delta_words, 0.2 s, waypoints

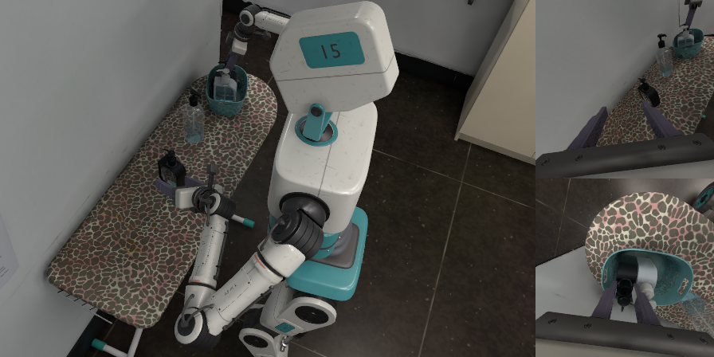R -15 1387 1611, -27 96 2, -4 1 -100, 36. L -142 1273 977, -53 52 67, 85 30 44, 80. Base. Camera 2207, 8 78 62, 100 -10 0

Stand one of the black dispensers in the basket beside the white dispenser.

R down 1 open 8 L right 0 B500500500
